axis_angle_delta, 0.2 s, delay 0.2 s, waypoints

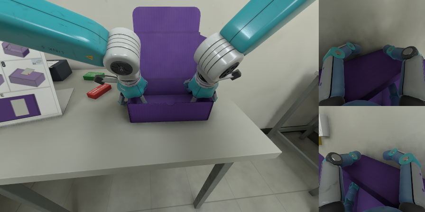R 525 -189 33, 59 -19 -79, -56 61 -56, 55, tips 0 -34 123, 34 0 123, 0 34 123, -35 0 123. L 541 42 30, 55 2 -84, 64 63 44, 56, tips 0 35 123, 34 0 123, 0 -35 123, -34 0 123. Base. Head -6 38. Camera 162 -9 276, 78 -8 -62, -10 -99 0

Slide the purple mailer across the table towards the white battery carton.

right position: 0.1 0.0 0.2; rotation: -0.03 -0.99 -0.10 0.6; gripper: 5.6; thumb: 0.0 0.0 -0.1; index: 0.0 0.0 0.0; middle: 0.0 -0.1 0.0; ring: 0.0 0.0 0.0
left position: 0.0 0.0 0.3; rotation: 0.16 -0.87 0.46 0.4; gripper: 5.8; thumb: 0.0 0.0 0.0; index: 0.0 0.0 0.0; middle: 0.0 -0.1 0.0; ring: -0.1 0.0 0.0
base: 0.0 0.0 0.0
